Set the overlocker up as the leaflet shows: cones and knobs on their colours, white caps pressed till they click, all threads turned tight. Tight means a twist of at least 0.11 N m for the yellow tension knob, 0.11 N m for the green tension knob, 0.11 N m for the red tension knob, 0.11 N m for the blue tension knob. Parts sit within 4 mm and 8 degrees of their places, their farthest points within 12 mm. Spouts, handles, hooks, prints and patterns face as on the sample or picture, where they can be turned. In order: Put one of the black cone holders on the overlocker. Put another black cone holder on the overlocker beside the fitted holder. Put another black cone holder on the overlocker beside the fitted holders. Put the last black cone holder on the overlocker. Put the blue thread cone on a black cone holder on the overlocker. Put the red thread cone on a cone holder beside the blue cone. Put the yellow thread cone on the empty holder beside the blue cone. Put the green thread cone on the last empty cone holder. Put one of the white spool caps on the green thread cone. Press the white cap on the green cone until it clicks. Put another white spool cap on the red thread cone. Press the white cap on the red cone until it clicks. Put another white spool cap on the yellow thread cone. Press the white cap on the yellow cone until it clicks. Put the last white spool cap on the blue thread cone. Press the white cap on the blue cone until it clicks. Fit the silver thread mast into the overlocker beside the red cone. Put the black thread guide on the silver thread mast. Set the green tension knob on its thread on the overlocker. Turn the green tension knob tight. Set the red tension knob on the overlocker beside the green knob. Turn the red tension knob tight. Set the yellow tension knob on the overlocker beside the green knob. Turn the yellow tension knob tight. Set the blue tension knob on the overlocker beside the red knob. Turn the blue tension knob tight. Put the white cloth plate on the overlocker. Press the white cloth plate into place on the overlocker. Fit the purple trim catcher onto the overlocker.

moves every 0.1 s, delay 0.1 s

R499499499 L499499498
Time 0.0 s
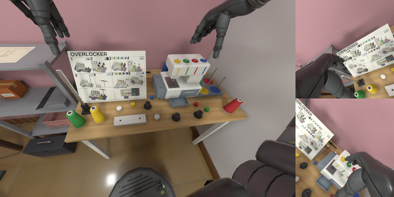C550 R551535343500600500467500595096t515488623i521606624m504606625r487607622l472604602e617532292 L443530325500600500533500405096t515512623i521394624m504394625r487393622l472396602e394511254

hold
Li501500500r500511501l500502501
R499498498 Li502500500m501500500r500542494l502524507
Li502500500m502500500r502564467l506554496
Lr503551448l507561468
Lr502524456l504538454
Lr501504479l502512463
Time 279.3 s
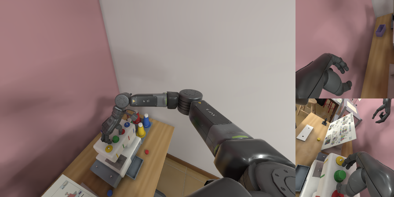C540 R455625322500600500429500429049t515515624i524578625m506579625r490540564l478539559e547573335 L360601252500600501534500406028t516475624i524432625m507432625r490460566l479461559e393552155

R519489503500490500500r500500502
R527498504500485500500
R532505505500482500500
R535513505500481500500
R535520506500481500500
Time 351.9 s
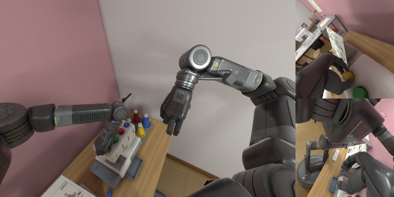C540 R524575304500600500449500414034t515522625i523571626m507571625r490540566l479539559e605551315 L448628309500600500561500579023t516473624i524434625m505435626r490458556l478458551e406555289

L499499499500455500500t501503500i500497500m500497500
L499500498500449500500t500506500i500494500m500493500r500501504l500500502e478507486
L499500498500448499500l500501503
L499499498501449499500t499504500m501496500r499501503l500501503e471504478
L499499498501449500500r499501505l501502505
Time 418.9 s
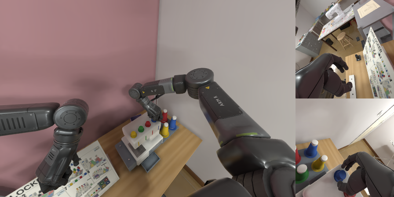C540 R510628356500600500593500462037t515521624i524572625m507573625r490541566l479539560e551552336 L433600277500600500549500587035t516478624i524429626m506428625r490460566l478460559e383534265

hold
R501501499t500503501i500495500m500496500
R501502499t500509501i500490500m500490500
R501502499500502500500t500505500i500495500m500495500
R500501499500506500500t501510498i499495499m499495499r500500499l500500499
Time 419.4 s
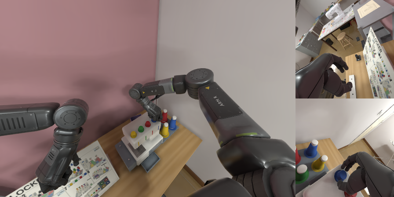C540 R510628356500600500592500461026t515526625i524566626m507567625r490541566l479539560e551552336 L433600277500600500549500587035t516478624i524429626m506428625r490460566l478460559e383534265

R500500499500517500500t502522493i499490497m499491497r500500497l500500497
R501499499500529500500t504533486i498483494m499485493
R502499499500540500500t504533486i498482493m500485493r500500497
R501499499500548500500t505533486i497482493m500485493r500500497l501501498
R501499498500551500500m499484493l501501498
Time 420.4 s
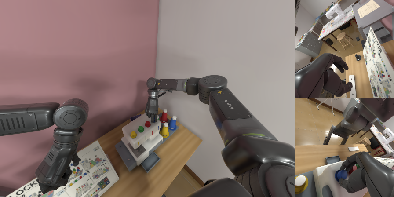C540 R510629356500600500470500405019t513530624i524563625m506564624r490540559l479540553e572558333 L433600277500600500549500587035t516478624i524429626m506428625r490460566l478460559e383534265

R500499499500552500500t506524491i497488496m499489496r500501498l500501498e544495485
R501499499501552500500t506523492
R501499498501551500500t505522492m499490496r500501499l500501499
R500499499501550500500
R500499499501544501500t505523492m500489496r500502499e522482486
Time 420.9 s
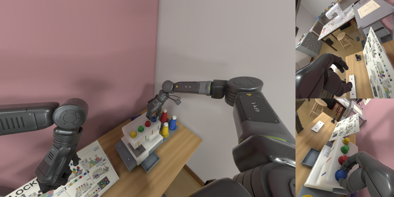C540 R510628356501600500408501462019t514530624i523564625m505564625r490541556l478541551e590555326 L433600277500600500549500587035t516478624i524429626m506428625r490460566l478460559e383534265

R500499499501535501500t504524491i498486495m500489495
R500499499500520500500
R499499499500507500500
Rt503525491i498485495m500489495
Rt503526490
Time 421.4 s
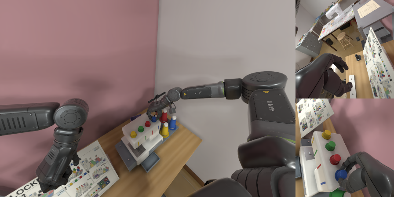C540 R510629356500600500401500513019t515530624i524564625m505563624r490543556l478542551e596548322 L433600277500600500549500587035t516478624i524429626m506428625r490460566l478460559e383534265

R500498499t502520494i498489497m500492497
R500496499500498500500t501507498i499496499m500497499
R500495499500495500500t500499500i499500500m500501500
R500495499501484500500t500499500i500501500
R500496498501473500500t500498500i500501500m500501500
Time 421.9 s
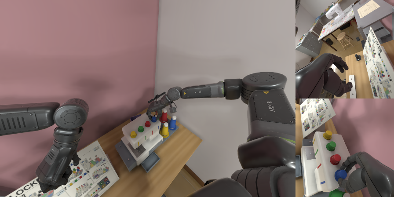C540 R510628356500600500400500507022t516528624i524566626m505565625r490543556l478542551e596549322 L433600277500600500549500587035t516478624i524429626m506428625r490460566l478460559e383534265

R500499498500462500500t500498500i500502500m500502500
R499499499499454500500t500494500i500505499m500506500r500499501l500499501
R499499499500451500500t500494500i500506499m500508500r500499502
R499499498500450500500m501506500r500498506l501498505
R500499498500450500500i500502500r500499504
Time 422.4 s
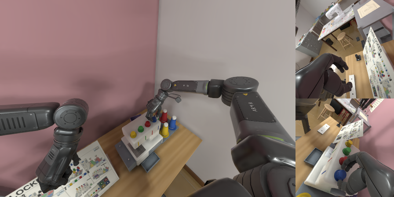C540 R510627356500600500424500435034t515522624i524572625m505572625r490542557l478541552e585556328 L433600277500600500549500587035t516478624i524429626m506428625r490460566l478460559e383534265

R500499498500450500500m501500500r500497504l500499503
R500499498501450499500r500499505l500500502e455499512
R500499499501450499500
R500499499501450499500l500500502
R501499499501451499500l500500502
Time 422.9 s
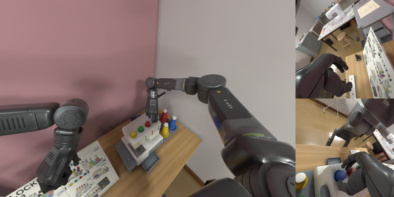C540 R510628356499600500507500400036t515521624i524573625m507573625r490540565l479539557e564558335 L433600277500600500549500587035t516478624i524429626m506428625r490460566l478460559e383534265

R501499499501451499500
R501499499501452499500r500500501l501500502
R501499500500458499500e486490500
R500499500500467500500e489486500
R500499499500481500500
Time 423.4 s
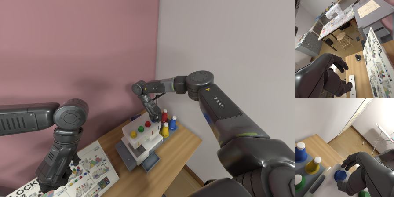C540 R510628356500600500583500444036t515521624i524573625m507573625r490540566l479539560e551553336 L433600277500600500549500587035t516478624i524429626m506428625r490460566l478460559e383534265

hold
hold
hold
hold
R501501499t500502500i500499500m500498500
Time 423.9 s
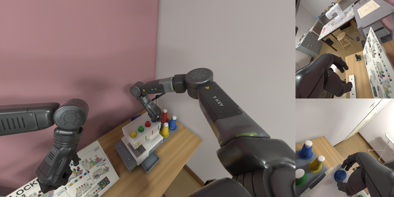C540 R510628356500600500586500448036t515521624i524573625m507573625r490540566l479539560e550552336 L433600277500600500549500587035t516478624i524429626m506428625r490460566l478460559e383534265

R501503499t500507500i500493500m500492500
R501502499500502500500t500511500i500489500m500489500
R500501499500505500500t500502500i500499500m500499500
R500500499500517500500t501512497i499496499m499497498r500500498l500500498
R501500499500529500500t502525491i498492497m499490495r500500497
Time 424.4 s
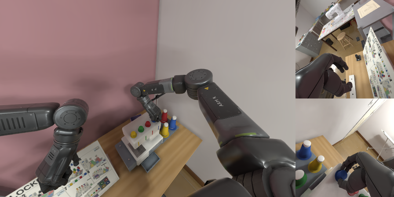C540 R510629356500600500582500443025t515527624i524566625m507567625r490540566l479539560e550553336 L433600277500600500549500587035t516478624i524429626m506428625r490460566l478460559e383534265

R502499499500541500500t504533486i498486495m499486494l500500497
R502499498500548500500t504530487r500500497
R502499498500552500500t505532487i498484495m500486495r500500497l501500498
R502498498500553500500l501501498e531502497
R502499498500552501500r500500497l501501498
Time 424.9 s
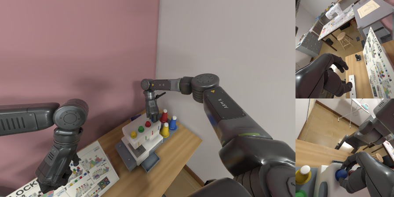C540 R510629356500600500513500401019t514531623i524565624m506564624r491540562l479539556e558557335 L433600277500600500549500587035t516478624i524429626m506428625r490460566l478460559e383534265

R501499498500549501500m499485494l500500498
R501499498500544500500t506531487i497486495m499486494r499500497l500500498
R501499498500540500500t506529487l500500498
R500499498500535500500t506528488i498487495m500487494r500501498
R500499498500530501500l500501498
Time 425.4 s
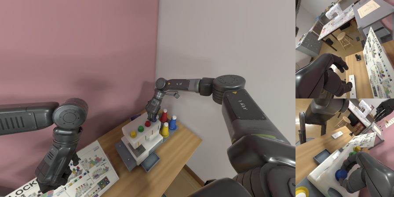C540 R510628356500600500431500427019t514531623i523565625m506564624r490540558l479540552e580556330 L433600277500600500549500587035t516478624i524429626m506428625r490460566l478460559e383534265

R500499498500526501500r500501499
R500499498500522500500t505529488i498486495r499501499e517493492
R500499498500519500500
R499499498500516500500
R499499498500509500500t508529488m499485494r500502499l500501500
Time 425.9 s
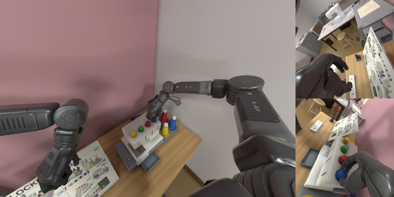C540 R510629356500600500408500460018t512531623i525564624m507565624r490541557l479541551e589554326 L433600277500600500549500587035t516478624i524429626m506428625r490460566l478460559e383534265

hold
hold
R499499498500502500500
R499499498500506500500
R499499498500511500500
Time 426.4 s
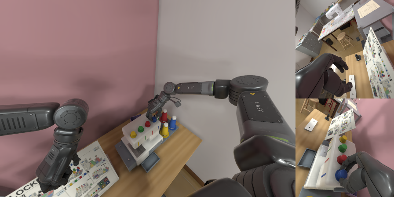C540 R510629356500600500406500466018t513531623i525564624m506565624r490543556l478542551e590553325 L433600277500600500549500587035t516478624i524429626m506428625r490460566l478460559e383534265

R499499499500516500500t510529488m499486494
R499499499501518500500
R499498499501516500500
R499498499500509500500
hold
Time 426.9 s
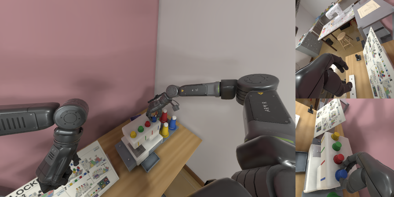C540 R510629356500600500401500490018t513531623i525564624m505565624r490543556l478542551e594551324 L433600277500600500549500587035t516478624i524429626m506428625r490460566l478460559e382534265

hold
hold
Rt506515495i498493498m500493497 L501507494500496500500t499506501i500494500m500494501
R499498499t500499500i500499500m500499500 L504517489500492500500t499512501i500488500m500488501
R499493499i500501500m500501500 L506529483500488500500t500516500i500484500m500484500
R499487499t500499500i500502500m500502500 L507538479500484500500t500515500i500486500m500486500
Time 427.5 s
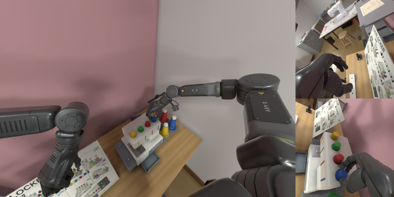C540 R510629356500600500400500491020t512530623i525565625m505565624r490543556l478542551e594551323 L434604275500600500543500590045t515483625i524423626m506423626r490460566l478460559e382536266

R500479499t501499500i500502500m500502500 L508542477500482499500e495524499
R500476498t501496500i500504500m500504500r500499501l500500501 L509542476500481499500m500496500
R500478498t501494500i499505500m500504500r500497503l501498503 L509542476500481500500
R500484498t502495501i499503501r500498506l501497504 L509542477500482500500
R499492499i499502501m501502501r500499506l500499504 L509543477500482499500e493528492
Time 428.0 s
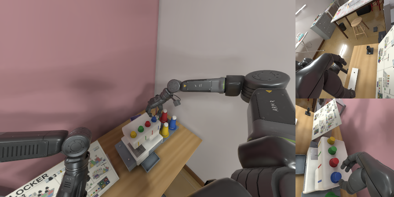C540 R510619356500600500400500491028t513526623i525569625m505569624r490542557l478541552e596547322 L439626264500600499512501599074t515498625i524409626m506409626r490460566l478460559e379550265

Rt501498501l500499502 L509542478500481499500
R500499499r500500502l500500502 L509542478500481500500
Rr500500502 L509543477500482500500
Rr500500502l500500502 L509543476500482499500
Rr500500502 L509542477501481499500e494535476
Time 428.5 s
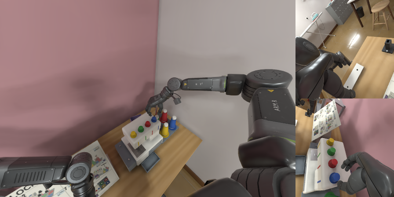C540 R510617356500600500400500491034t514522624i524571626m506571625r490540564l478539557e596546321 L444653251500600499474501596074t515498625i524409626m506409626r490460566l478460559e376571258

Rr500500502l501500502 L509542477501481500500e495535474
L508542477500482500500
L509541478500482499500e500531474
Rl500500501 L509540479500483499500e500530470
L506532485500488500500
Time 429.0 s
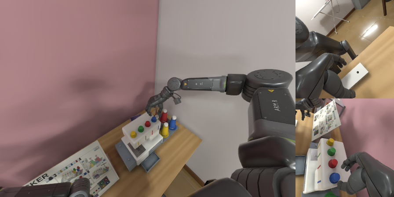C540 R510617356500600500400500491034t514522624i524571626m506571625r490541566l479539559e596546322 L449676239501600498442502581074t515498625i524409626m506409626r490460566l478460559e375589245

L503523491501494500500
L501512497501498499500
L500503499
hold
L500499499500500500500
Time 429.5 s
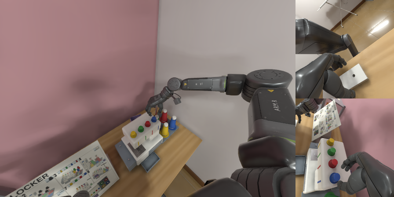C540 R510617356500600500400500491034t514522624i524571626m506571625r490541566l479539560e596546322 L451685236501600499435502576074t515498625i524409626m506409626r490460566l478460559e376593242

L500500499i500502500m500503500
L500504500t500497500i500504500m500505500
L500509500
L500511500i500504500m500505500
L500511500t500497500i500504500m500505500
L500509500i500504500m500505500
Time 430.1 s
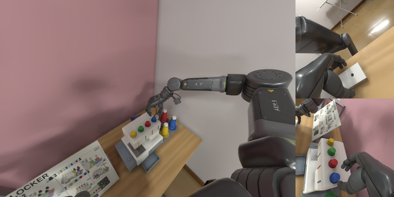C540 R510617356500600500400500491034t514522624i524571626m506571625r490541566l479539560e596546322 L451689236501600499435502576067t515496625i524413626m506414626r490460566l478460559e377595243

L500507500t500497500i500504500m500505500
Lt500497500i500504500m500505500
Li500505500m500505500
L500499499t500497500i500505500m500506500
Lt500497500i500505500m500506500
